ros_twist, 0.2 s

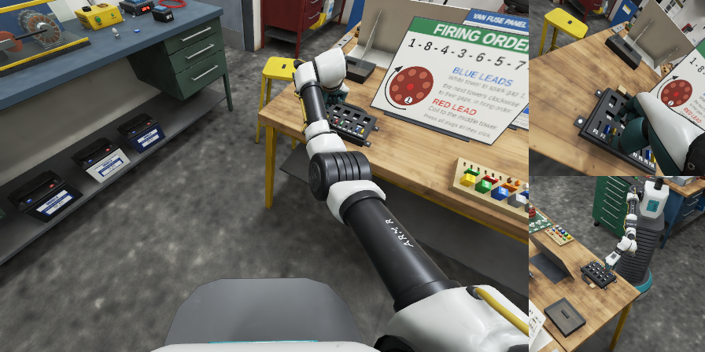R 731 -229 73, 0 0 -100, 82 -58 0, 14, tips 15 26 124, 15 67 125, 6 43 74, -10 40 66, -22 39 59. Base. Camera 104 -3 530, 59 -1 -81, -1 -100 0

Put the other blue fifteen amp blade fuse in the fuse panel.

twist: {linear: {x: 0.000, y: -0.002, z: -0.009}, angular: {x: 0.13, y: -0.08, z: 0.00}}
gripper: {position: 0.014}
thumb: {thumb_x: 0.000, thumb_y: 0.000, thumb_z: 0.000}
index: {index_x: 0.000, index_y: 0.000, index_z: 0.000}
middle: {middle_x: 0.000, middle_y: 0.000, middle_z: 0.000}
ring: {ring_x: 0.000, ring_y: 0.000, ring_z: 0.000}
little: {little_x: 0.000, little_y: 0.000, little_z: 0.000}
cmd_vel: {linear: {x: 0.000, y: 0.000}, angular: {z: 0.00}}
